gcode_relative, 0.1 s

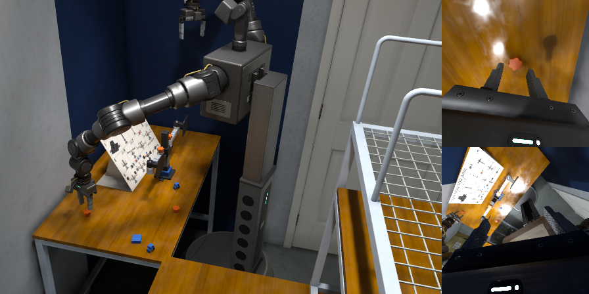R 329 -80 1481, 0 0 -100, -40 -92 0, 110. L 452 581 863, 0 0 -100, 98 -18 0, 47. Base. Camera -619 1626 2013, 35 -79 -50, -89 -44 7

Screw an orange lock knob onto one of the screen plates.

T2 G91 G1 X0.5 Y0.1 Z-10.8 A0.0 B0.0 C0.5 S47.3
